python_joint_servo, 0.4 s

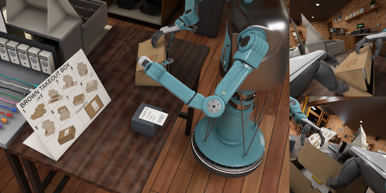R joints 68 43 -82 133 6 -63 90, 473 -32 915, 30 42 -86, 89 19 40, 60, tips 16 9 124, 21 83 126, 4 84 125. L joints 44 41 -27 99 90 -63 -2, 520 141 923, -19 -58 -79, -79 57 -22, 68, tips 15 -6 124, 21 -88 125, 4 -89 125. Torso joints 250. Base. Camera 467 1506 2078, 4 -71 -71, -100 -7 2
right.servo_j([1.180, 0.748, -1.430, 2.322, 0.096, -1.108, 1.573])
right.gripper.move(0.060)
right.move_thumb(0.016, 0.009, 0.124)
right.move_index(0.021, 0.083, 0.126)
right.move_middle(0.004, 0.084, 0.125)
left.servo_j([0.771, 0.708, -0.471, 1.722, 1.575, -1.107, -0.030])
left.gripper.move(0.068)
left.move_thumb(0.015, -0.006, 0.124)
left.move_index(0.021, -0.088, 0.125)
left.move_middle(0.004, -0.089, 0.125)
torso.move(0.250)
base.move(0.000, 0.000, 0.000)

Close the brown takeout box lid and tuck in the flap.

right.servo_j([1.163, 0.767, -1.444, 2.315, 0.192, -1.093, 1.580])
right.gripper.move(0.069)
right.move_thumb(0.013, 0.003, 0.124)
right.move_index(0.021, 0.090, 0.125)
right.move_middle(0.004, 0.091, 0.125)
left.servo_j([0.650, 0.947, -0.307, 1.828, 1.674, -1.063, -0.015])
left.gripper.move(0.077)
left.move_thumb(0.015, -0.001, 0.124)
left.move_index(0.021, -0.093, 0.125)
left.move_middle(0.004, -0.093, 0.125)
torso.move(0.249)
